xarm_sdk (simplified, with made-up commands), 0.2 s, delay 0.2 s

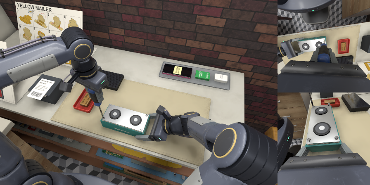R 412 -36 826, -3 81 -58, 100 4 0, 90. L 372 119 1022, 0 0 -100, 18 98 0, 29. Base. Camera 69 -184 1542, 56 25 -79, 37 -93 -4
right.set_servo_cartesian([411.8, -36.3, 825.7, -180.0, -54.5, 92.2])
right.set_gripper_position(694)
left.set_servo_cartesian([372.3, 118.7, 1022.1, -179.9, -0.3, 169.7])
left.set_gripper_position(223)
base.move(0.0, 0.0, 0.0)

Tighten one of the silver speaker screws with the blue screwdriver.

right.set_servo_cartesian([411.4, -35.7, 825.2, -179.8, -54.4, 92.2])
right.set_gripper_position(617)
left.set_servo_cartesian([374.3, 120.1, 1022.9, -180.0, -0.3, 218.1])
left.set_gripper_position(0)
